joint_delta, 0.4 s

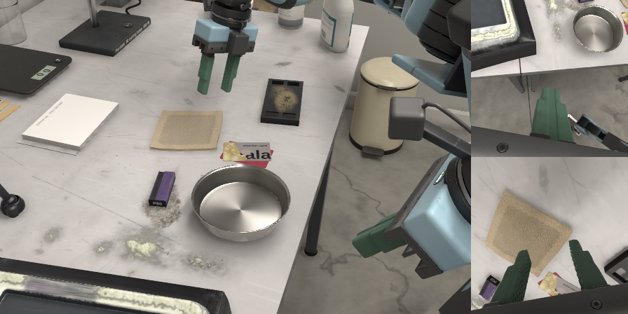R joints 138 116 -103 121 -92 84 82, 314 -552 72, 27 7 -96, -94 -21 -28, 47. L joints 116 25 -67 127 81 -82 39, 389 -23 207, 26 -51 -82, -89 -45 0, 0. Torso joints 400. Camera 647 211 567, -35 -70 -63, -90 44 1

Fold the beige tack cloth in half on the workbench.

R475437513478490533695521 L500500500500500500500500
